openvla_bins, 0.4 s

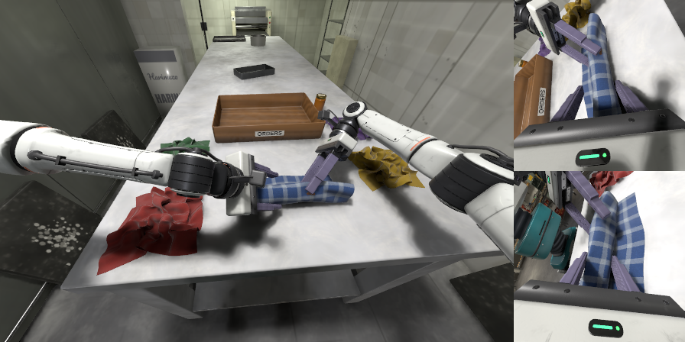R 146 47 501, -57 82 -2, -5 -1 100, 58. L 49 54 477, 59 19 79, 6 96 -27, 78. Base. Head 0 45. Camera 428, 0 -71 -71

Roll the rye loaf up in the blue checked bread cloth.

128 128 128 128 128 128 103 135 131 138 128 128 128 149 128 128 128 128 128
